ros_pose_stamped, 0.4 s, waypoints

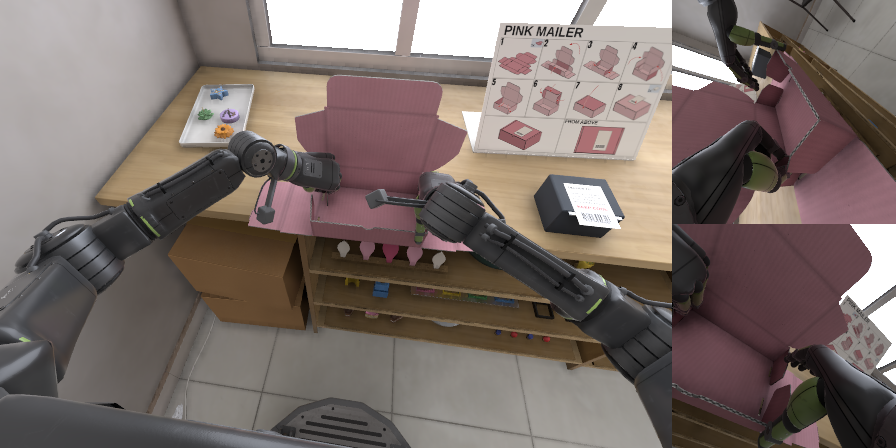R 517 -104 877, 20 -4 -98, 98 -8 21, 96, tips 15 -14 122, 21 106 124, 4 107 125, -12 107 122, -27 101 104. L 578 103 844, 49 0 -87, -10 99 -6, 0, tips 13 -42 123, 16 -53 126, 6 -45 63, -10 -43 56, -22 -41 51. Base. Head 8 53. Camera 91 10 1370, 60 8 -80, 14 -99 0
right_pose: {position: {x: 0.5168, y: -0.1038, z: 0.8769}, orientation: {x: 0.731, y: 0.675, z: 0.062, w: 0.084}}
right_gripper: {position: 0.0960}
right_thumb: {thumb_x: 0.0148, thumb_y: -0.0138, thumb_z: 0.1224}
right_index: {index_x: 0.0215, index_y: 0.1057, index_z: 0.1241}
right_middle: {middle_x: 0.0040, middle_y: 0.1065, middle_z: 0.1252}
right_ring: {ring_x: -0.0124, ring_y: 0.1069, ring_z: 0.1216}
right_little: {little_x: -0.0274, little_y: 0.1012, little_z: 0.1039}
left_pose: {position: {x: 0.5777, y: 0.1027, z: 0.8437}, orientation: {x: -0.054, y: 0.966, z: -0.017, w: 0.254}}
left_gripper: {position: 0.0000}
left_thumb: {thumb_x: 0.0131, thumb_y: -0.0418, thumb_z: 0.1231}
left_index: {index_x: 0.0163, index_y: -0.0530, index_z: 0.1259}
left_middle: {middle_x: 0.0064, middle_y: -0.0454, middle_z: 0.0628}
left_ring: {ring_x: -0.0100, ring_y: -0.0433, ring_z: 0.0560}
left_little: {little_x: -0.0217, little_y: -0.0414, little_z: 0.0509}
base: {forward: 0.0000, left: 0.0000, turn_left: 0.000}
head: {pan: 0.141, tilt: 0.924}

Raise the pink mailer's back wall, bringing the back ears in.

right_pose: {position: {x: 0.5255, y: -0.1042, z: 0.8697}, orientation: {x: 0.730, y: 0.675, z: 0.063, w: 0.085}}
right_thumb: {thumb_x: 0.0158, thumb_y: -0.0108, thumb_z: 0.1234}
right_index: {index_x: 0.0214, index_y: 0.1056, index_z: 0.1241}
right_middle: {middle_x: 0.0040, middle_y: 0.1072, middle_z: 0.1252}
right_ring: {ring_x: -0.0124, ring_y: 0.1072, ring_z: 0.1211}
right_little: {little_x: -0.0281, little_y: 0.1044, little_z: 0.1019}
left_pose: {position: {x: 0.5776, y: 0.1050, z: 0.8263}, orientation: {x: -0.052, y: 0.968, z: -0.009, w: 0.244}}
left_gripper: {position: 0.0002}
left_thumb: {thumb_x: 0.0190, thumb_y: -0.0704, thumb_z: 0.1084}
left_index: {index_x: 0.0234, index_y: -0.0206, index_z: 0.1078}
left_middle: {middle_x: 0.0064, middle_y: -0.0455, middle_z: 0.0628}
left_ring: {ring_x: -0.0102, ring_y: -0.0430, ring_z: 0.0556}
left_little: {little_x: -0.0211, little_y: -0.0406, little_z: 0.0516}
head: {pan: 0.143, tilt: 0.922}
